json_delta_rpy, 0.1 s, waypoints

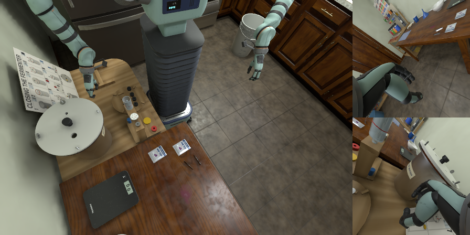R 184 -514 133, 0 -1 -100, 90 -43 0, 19, tips 14 17 90, 14 61 92, 5 36 62. L 411 288 223, 0 0 -100, -97 26 0, 32, tips 13 -17 104, 17 -61 105, 3 -62 105. Base. Camera 780 -352 868, -38 23 -90, 38 92 7

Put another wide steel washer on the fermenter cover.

{"right": {"position": {"x": 0.6, "y": 53.8, "z": -50.0}, "rotation": {"roll": 0.3, "pitch": 0.2, "yaw": 13.7}, "thumb": {"thumb_x": 0.0, "thumb_y": -0.2, "thumb_z": 0.0}, "index": {"index_x": 0.0, "index_y": 0.1, "index_z": -0.1}, "middle": {"middle_x": 0.0, "middle_y": 0.0, "middle_z": 0.1}}, "left": {"position": {"x": 0.6, "y": -0.4, "z": 0.2}, "grip": 0.41, "thumb": {"thumb_x": 0.0, "thumb_y": 0.3, "thumb_z": -0.7}, "index": {"index_x": 0.0, "index_y": 0.1, "index_z": 0.0}, "middle": {"middle_x": 0.0, "middle_y": -0.2, "middle_z": 0.0}}, "base": {"forward": -0.2, "left": 0.0, "turn_left": 0.0}}
